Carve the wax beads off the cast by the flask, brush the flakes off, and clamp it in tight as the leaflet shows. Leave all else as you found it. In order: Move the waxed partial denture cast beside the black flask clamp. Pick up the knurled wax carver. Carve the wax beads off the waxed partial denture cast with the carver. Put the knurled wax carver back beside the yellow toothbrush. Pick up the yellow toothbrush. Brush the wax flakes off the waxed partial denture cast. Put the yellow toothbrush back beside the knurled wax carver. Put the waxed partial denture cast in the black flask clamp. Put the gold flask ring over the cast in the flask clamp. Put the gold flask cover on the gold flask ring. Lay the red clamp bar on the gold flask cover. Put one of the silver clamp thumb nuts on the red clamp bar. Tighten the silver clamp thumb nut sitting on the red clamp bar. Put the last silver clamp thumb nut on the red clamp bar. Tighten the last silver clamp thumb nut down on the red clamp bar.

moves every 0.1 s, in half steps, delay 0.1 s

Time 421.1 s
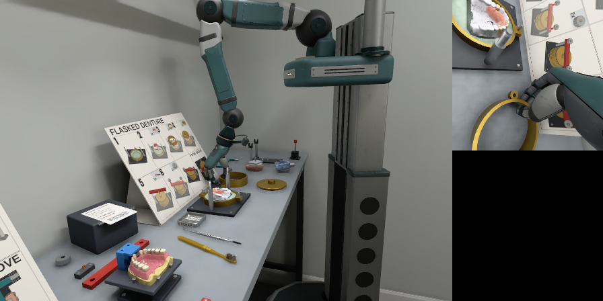C512 R493584509522595524409529469009t516535625i521559625m504559625e492438509

Rt499505500i500496500m500495500
Rt499505500i500495500m500500499
Rt500507498i500496499m500498499
Rt503520491i499488494m500493496
Rt505532483i498480490m501488495
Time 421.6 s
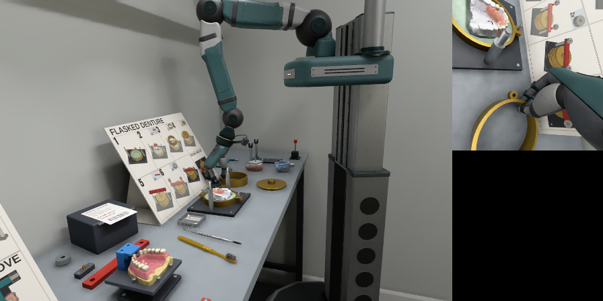C512 R493583509522595524409529469001t515540625i521556626m504556625e492438509

Rt505534481i498478488m501488494
Ri497478489m501488494
hold
hold
R500478500
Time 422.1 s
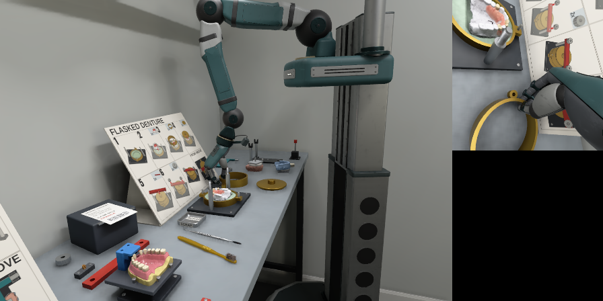C512 R493584509521595524409528469000t516541624i522554625m504555625e492438509

R500456500
R500444502
R500442502
R500448502
R500458502
